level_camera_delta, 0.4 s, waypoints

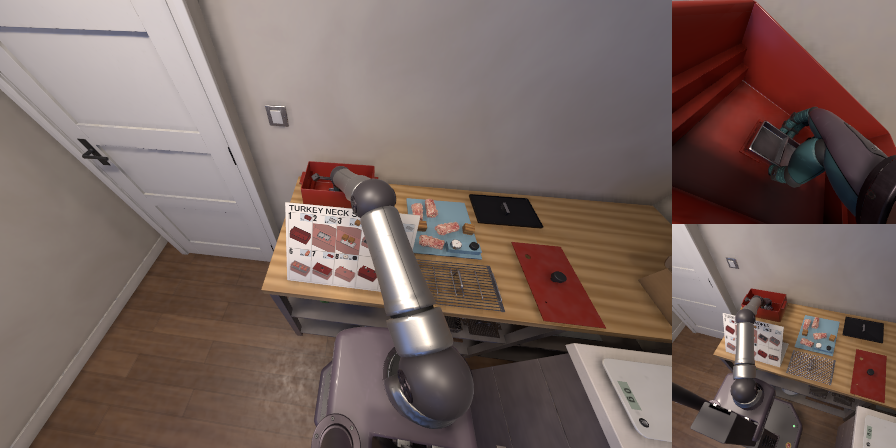R 14 766 761, 0 100 1, 11 -1 99, 49, tips 15 14 124, 24 78 125, 6 78 125, -10 42 56, -22 42 51. Base. Camera 792, 0 80 60, 100 0 0

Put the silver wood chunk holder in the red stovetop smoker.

R500502499500500500485t501520496i499489499m499489497r500500500l500500500 B500500500
